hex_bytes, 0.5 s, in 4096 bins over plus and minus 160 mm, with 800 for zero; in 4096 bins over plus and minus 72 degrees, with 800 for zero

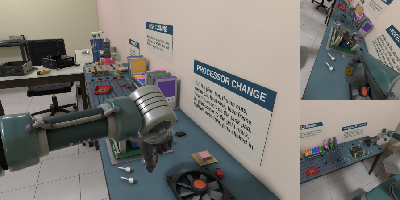R -2 359 448, 1 100 0, 12 0 99, 19, tips 15 31 124, 24 65 125, 6 64 125, -10 41 57, -21 41 52. Base. Camera 429, 0 38 92, 100 1 0

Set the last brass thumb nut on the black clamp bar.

933C076867F6802494F6F7FF80E8008007F48017FE7F38007F48097FB7FC80D7F2800800800
